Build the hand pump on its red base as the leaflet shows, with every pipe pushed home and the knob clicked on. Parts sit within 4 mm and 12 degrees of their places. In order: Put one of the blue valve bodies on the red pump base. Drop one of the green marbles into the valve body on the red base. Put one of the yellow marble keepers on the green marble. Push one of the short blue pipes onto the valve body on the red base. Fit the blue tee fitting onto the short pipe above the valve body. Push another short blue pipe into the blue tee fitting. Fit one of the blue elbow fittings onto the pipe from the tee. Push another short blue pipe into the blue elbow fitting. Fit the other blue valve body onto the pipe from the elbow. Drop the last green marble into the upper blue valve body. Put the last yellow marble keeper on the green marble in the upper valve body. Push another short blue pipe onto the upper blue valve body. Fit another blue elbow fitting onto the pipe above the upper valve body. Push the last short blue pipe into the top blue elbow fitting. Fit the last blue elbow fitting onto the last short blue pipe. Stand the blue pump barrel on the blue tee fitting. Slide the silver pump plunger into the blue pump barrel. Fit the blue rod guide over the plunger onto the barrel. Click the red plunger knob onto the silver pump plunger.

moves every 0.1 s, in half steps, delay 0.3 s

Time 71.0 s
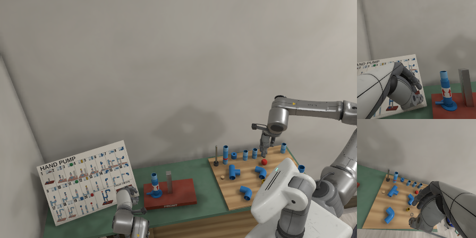C536 R579753523485596477520525595030t515527634i526574636m507574636r489543571e665686487 L432793504524573564545551426012t516463634i526436635m506435635r489456571e445786368

R456480433439540534500
R454468443437548534500
R449454459433556534500e508494490
R442442482431562536500
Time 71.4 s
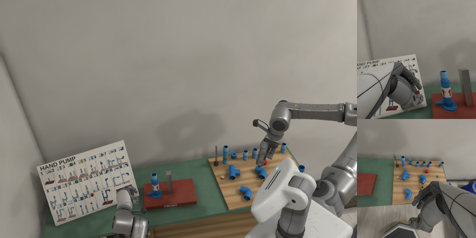C536 R571753507459578452529561574030t515527634i526574636m507574636r489543571e667686485 L432793504524573565545551426012t516463634i526436635m506435635r489456571e446785368

R434428512431568540500
R431424544429574540500
R438424574427578536500
R453434599425582532500
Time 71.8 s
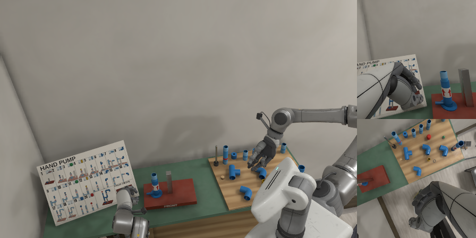C536 R557741499420533450528594517030t515527634i526574636m507574636r489543571e669686483 L432793504524572565545551426012t516463634i526436635m506435635r489456571e446785368

R469446623423584530500
R474456645423588530500e486506518
R474468661423590528500e473508529
R481488664423590524500e465512537
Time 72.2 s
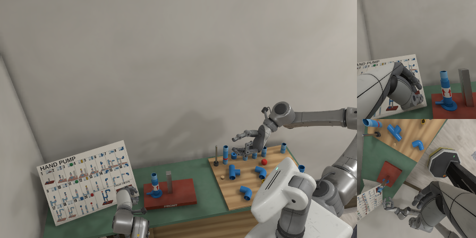C536 R544725518400496497498591458030t515527634i526574636m507574636r489543571e668688485 L432793505524573564545551426012t516463634i526436635m506435635r489456571e446785368

R496516654419588520500e465516537
R510540634418584514500
R521562611418578510500
R526576585420572508500
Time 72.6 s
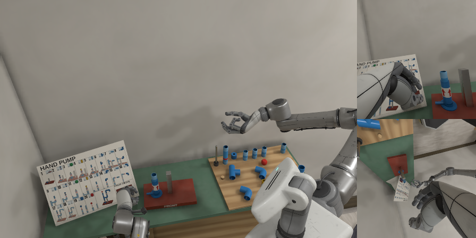C536 R540721554420496559448553433030t515527634i526574636m507574636r489543571e661690492 L432793505524573565545551426012t516463634i526436635m506435635r489456571e446785368

R526588559422566504500
R525594533424560502500e467518527
R522590513430554500500e469520525
R520590491432548496500e471522523
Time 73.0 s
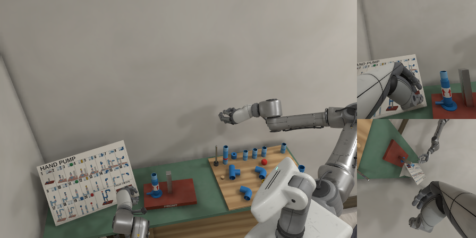C536 R545737577459537583413511452030t515527634i526574636m507574636r489543571e654692498 L432793504524573565545551426012t516463634i526436635m506435635r489456571e446785368

R515576480440542494500
R511568470446534495500
R507554468454528495500
R503540468462522495500
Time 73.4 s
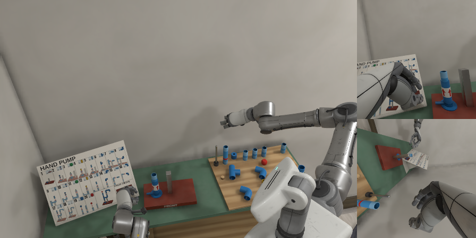C536 R550756580484572568402496481030t515527634i526574636m507574636r489543571e650695501 L432793504524573565545551426012t516463634i526436635m506435635r489456571e446785368

R503530472470516495500
R503520478480512495500
R500510484488506498500
hold
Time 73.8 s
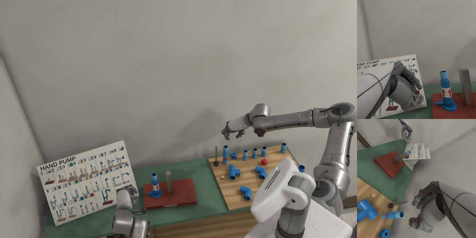C536 R553770572500593538400498505030t515527634i526574636m507574636r489543571e646696504 L432793504524573565545551426012t516463634i526436635m506435635r489456571e446785368

R498498496
hold
hold
R500496498i500501500
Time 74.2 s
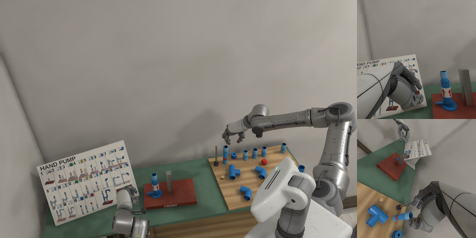C536 R553773570503595531400500509030t515527634i526574636m507574636r489543571e645696504 L432793504524573565545551426012t516463634i526436635m506435635r489456571e446785368

R500500496t499496500i500504500m500504500
R500536496t499493500i500508500m500507500
R500578496500502500500t499492500i500508500m500508500
R500604498
R500610498
R502606498
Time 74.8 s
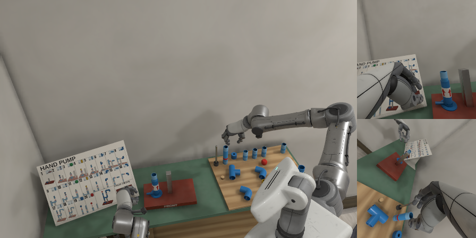C536 R553776569503595531400500509037t514524634i526577636m507578636r489543571e644698505 L432793504524572565545551426012t516463634i526436635m506435635r489456571e446785368

R502596496502500500500t500499500
R500574496
R500550496
R500526498
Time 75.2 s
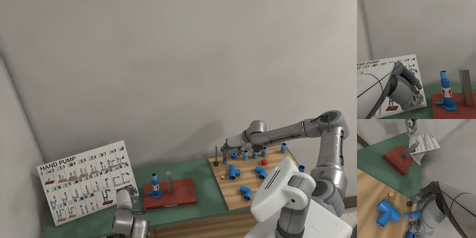C536 R553798570503595530401500510047t513519634i526583636m507583636r489543571e641709508 L432793505524573564545551426012t516463634i526436635m506435635r489456571e446785368

R500510498
hold
hold
hold
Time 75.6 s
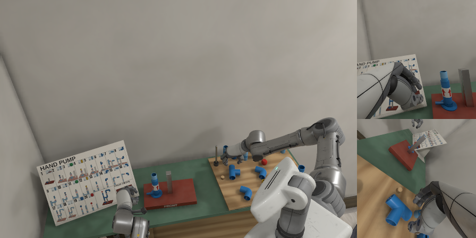C536 R553811570503595530401500510048t513519634i526583636m507583636r489543571e639718509 L432793504524573565545551426012t516463634i526436635m506435635r489456571e446785368

R498506496
R496518496
R496528496
R498532496
R500530498
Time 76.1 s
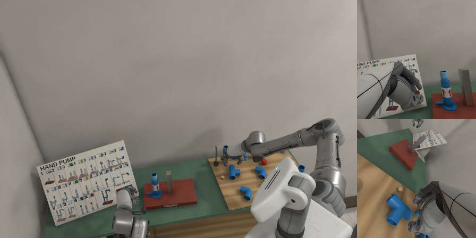C536 R553812570503595531401500510048t513519634i526583636m507583636r489543571e638720509 L432793504524573565545551426012t516463634i526436635m506435635r489456571e446785368

R500524496
R500514496
R500504496
hold
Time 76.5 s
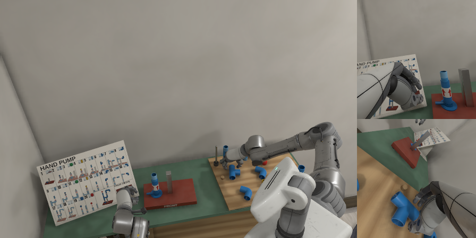C536 R553819570503595530401500510048t513519634i526583636m507583636r489543571e637724509 L432793505524573564545551426012t516463634i526436635m506435635r489456571e446785368

hold
Rt501504500i500495500m500496500
Rt501506500i500494500m500494500
Ri500493500
Rt501505500i500493500m500494500
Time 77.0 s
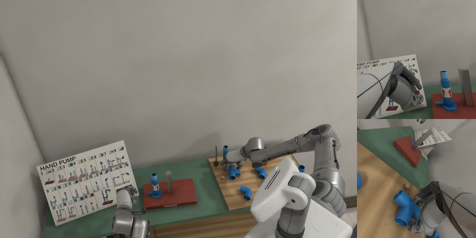C536 R553820570503595531401500510048t513519634i526583636m507583636r489543571e637725509 L432793504524573565545551426012t516463634i526436635m506435635r489456571e446785368

Rt501505500i500493500m500494500
Ri500493500m500494500
Rt501505500i500493500m500494500
R500500498t500505499i499496499m500497499
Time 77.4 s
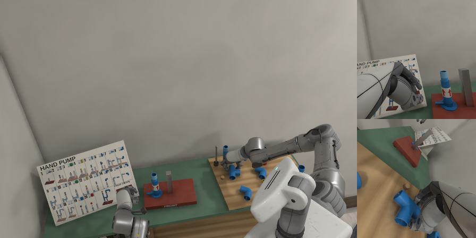C536 R553820570503595531401500510035t514524634i526576636m507576636r489543571e637725509 L432793504524573565545551426012t516463634i526436635m506435635r489456571e446785368

Rt501516496i499492497m499494497r500500498
Rt503525492i498489496m499490495r500500497
R500492496t503527491i498487496m499488495r500500497
R500480496t503527491i498486496m500487495r500500497
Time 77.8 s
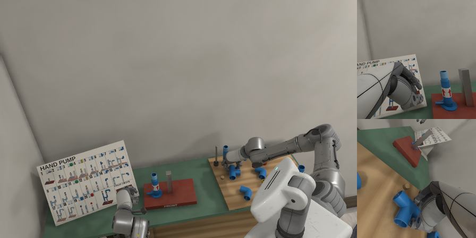C536 R553820570503595531401500510029t514526635i526570636m507572636r489543571e637725509 L432793504524573565545551426012t516463634i526436635m506435635r489456571e446785368

R494462496504498500500t502523493i498487496m500489496r500500497
R488448492508498498500t501518495i499489497m500491497r500500497
R474438483514498498500t501518495r500501497
R457428477522498501500t501519495r500501497
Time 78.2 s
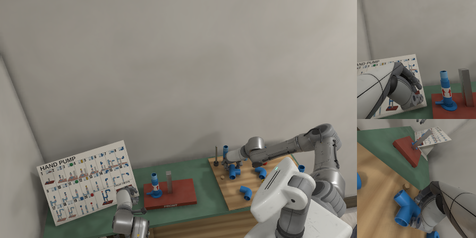C536 R553818570503595531400500510026t515528634i526570636m507571635r489543567e638723509 L432793505524573564545551426012t516463634i526436635m506435635r489456571e446785368

R441426470528498501500t501521495m499490497r500501497
R429428464532496501500t502523493i498488496m499489496r500501497
R423434462536496501500t502526492i497487496m499488496
R421440462538496501500t502527491m500487495r500501498e468540507
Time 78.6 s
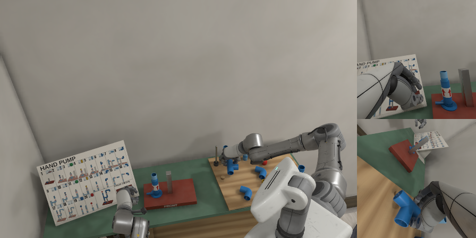C536 R546804567503590543400499508027t515528634i526570636m507571635r489544564e642725507 L432793504524573565545551426012t516463634i526436635m506435635r489456571e446785367

R421446462538496501500t502527491r500501499
R421450462538496499500t502527491
R423454464540496499500t502526492
R425458464540496501500t502526492r500501500
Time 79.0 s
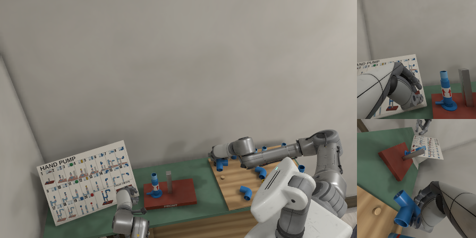C536 R533792561501579561400497506026t515528634i526570636m507571635r489545561e639731507 L432793504524573565545551426012t516463634i526436635m506435635r489456571e446785368

R427462464538496501500t502526492
R427464466538496499500t502527491
R425464466540496499500t502523493i499488497m499489496e424536504
R425466466540496501500t502525492i499487496m499488496e422532502
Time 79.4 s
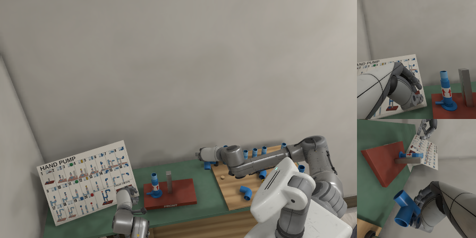C536 R516782555499559581400496502026t515528634i525570636m508571635r489546560e628740509 L432793504524573565545551426012t516463634i526436635m506435635r489456571e446785368

R423468466538496501500t502527491m499488495e420532498
R423468464538496499500t502527491e418528496
R421468464538496499500t501523493i498488497m499489496e416522494
R419470464538496501500t501519495i498491497m499491497e412516492
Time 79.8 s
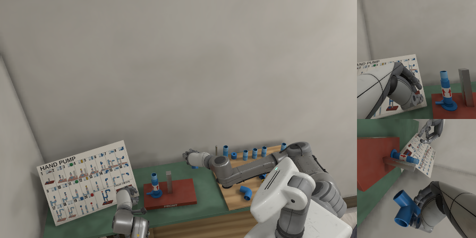C536 R499773548496531595400496498026t515528634i526570636m507571636r489547560e609749509 L432793504524573565545551426012t516463634i526436635m506435635r489456571e446785368

R413472464538496501500t501519495
R409474463538496499500t501520494i498490496m499490496
R407480461536496499500t501521494i498490497
R405488459532496501500t501523493i498488497m499489496e401504473
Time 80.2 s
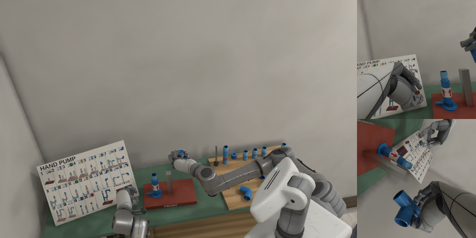C536 R484766542495508600400496495026t515528634i527570636m507571635r489547560e596753508 L432793504524573565545551426012t516463634i526436635m506435635r489456571e446785368

R413504464528496501500t502526492i498487497m500488496e409504469
R431524472522496499500t502527491i498486496m500488495
R458536483514496498500t502527491
R484534492508496500500t502527491
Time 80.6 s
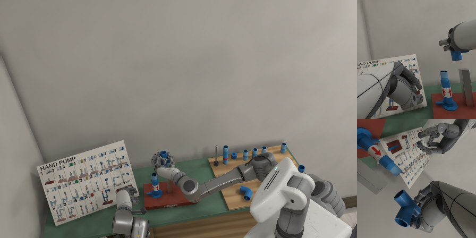C536 R463761534493482598400498492026t515528634i526570635m507571635r489547560e576755503 L432793504524573565545551426012t516463634i526436635m506435635r489456571e446785368

R500524498t502526492
R504512500t501519495i498490497m499491497
R504504500t501519495
R502500500t501519495
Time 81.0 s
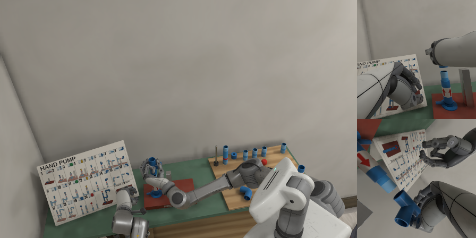C536 R453767529491469595401499490026t515528634i526570636m507571635r489547560e565758497 L432793504524572565545551426012t516463634i526436635m506435635r489456571e446785367

Rt501519495
Rt501520495
Rt501520495
Rt501520495
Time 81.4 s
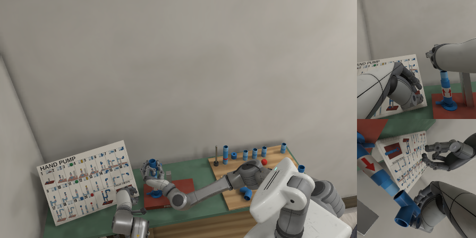C536 R453769530490469595401499489027t515527634i526570636m507571635r489547560e565759496 L432793504524572565545551426012t516463634i526436635m506435635r489456571e446785367

Rt501520494i499491497
Rt501520494
Rt500520494
R506498500t500519495
Rt500519495
Rt500519495
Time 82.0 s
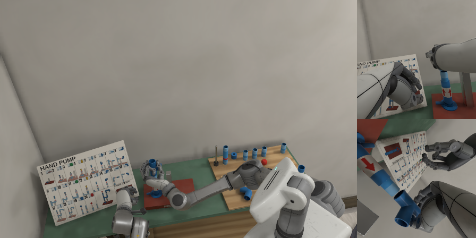C536 R453769530490469595401499489026t515528634i526570636m507571635r489547560e565759496 L432793504524572565545551426012t516463634i526436635m506435635r489456571e446785367

Rt500519495
Rt500519495
Rt500519495
R502498500504502500500t500519495
R502498500506502500500t500519495
R500498500506500500500t500519495
R500500500506500500500t500519495
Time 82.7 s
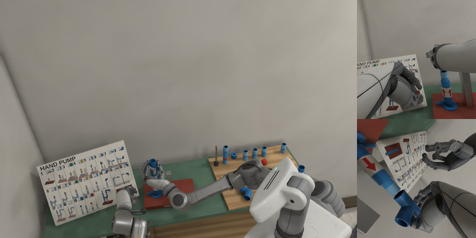C536 R453769530490469595401499489026t515528634i526570635m507571635r489547560e565759496 L432793504524572565545551426012t516463634i526436635m506435635r489456571e446785367

R500500500506500502500t500519495
R502498500506500502500t500519495
R502498500t500519495
Rt500519495
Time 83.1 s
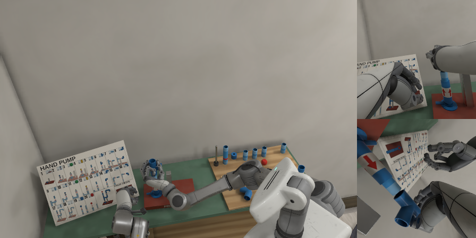C536 R453769530491465593400499490026t515528634i526570635m507571635r489547560e564759496 L432793504524572565545551426012t516463634i526436635m506435635r489456571e446785367

Rt500519495
Rt500519495
Rt500519495
Rt500519495
Rt500519495
R502500500t500519495
